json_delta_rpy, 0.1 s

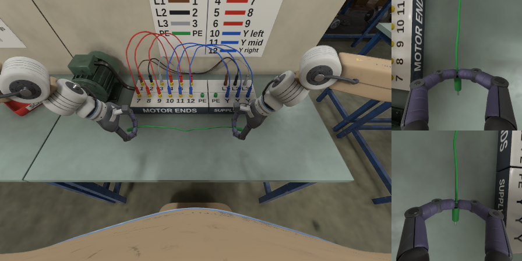R 412 -137 76, 10 40 -91, 99 -1 10, 1, tips 0 -10 129, 0 7 130. L 411 217 79, 21 -41 -89, -98 -9 -19, 0, tips 0 10 129, 0 -7 130. Base. Head 0 57. Camera 91 0 564, 54 0 -84, 0 -100 0

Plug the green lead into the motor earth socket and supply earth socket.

{"right": {"position": {"x": 3.7, "y": 3.6, "z": 7.3}, "rotation": {"roll": 4.2, "pitch": -1.3, "yaw": -0.5}, "grip": 0.00}, "left": {"position": {"x": 3.5, "y": -3.0, "z": 8.6}, "rotation": {"roll": -4.7, "pitch": -2.9, "yaw": 2.4}}}
